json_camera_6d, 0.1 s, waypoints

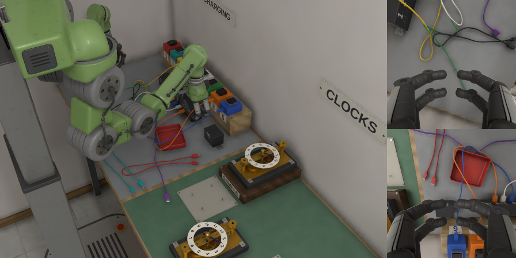R 8 -56 1565, 0 74 68, -49 -59 64, 16, tips 18 -16 131, 18 16 131, -18 16 131, -18 -17 131. L -350 -263 1856, 14 80 59, -65 52 -55, 17, tips 19 16 131, 18 -16 131, -18 -16 130, -18 16 130. Base. Camera 1966, -1 -74 -68
{"right": {"position": [0.008, -0.056, 1.565], "rotation": [-0.869, 0.338, -0.361, -0.495, -0.588, 0.640], "gripper": 0.016, "thumb": [0.018, -0.016, 0.131], "index": [0.018, 0.016, 0.131], "middle": [-0.018, 0.016, 0.131], "ring": [-0.018, -0.017, 0.131]}, "left": {"position": [-0.350, -0.263, 1.856], "rotation": [0.748, 0.306, -0.589, -0.649, 0.524, -0.552], "gripper": 0.017, "thumb": [0.019, 0.016, 0.131], "index": [0.018, -0.016, 0.131], "middle": [-0.018, -0.016, 0.130], "ring": [-0.018, 0.016, 0.130]}, "base": [0.000, 0.000, 0.000]}

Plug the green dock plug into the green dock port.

{"right": {"position": [0.009, -0.056, 1.565], "rotation": [-0.869, 0.338, -0.362, -0.495, -0.588, 0.640], "gripper": 0.015, "thumb": [0.018, -0.016, 0.131], "index": [0.018, 0.015, 0.131], "middle": [-0.018, 0.017, 0.131], "ring": [-0.018, -0.017, 0.131]}, "left": {"position": [-0.402, -0.249, 1.876], "rotation": [0.904, 0.151, -0.400, -0.402, 0.619, -0.674], "gripper": 0.016, "thumb": [0.019, 0.015, 0.131], "index": [0.018, -0.016, 0.131], "middle": [-0.018, -0.016, 0.130], "ring": [-0.018, 0.016, 0.130]}, "base": [0.000, -0.001, 0.000]}
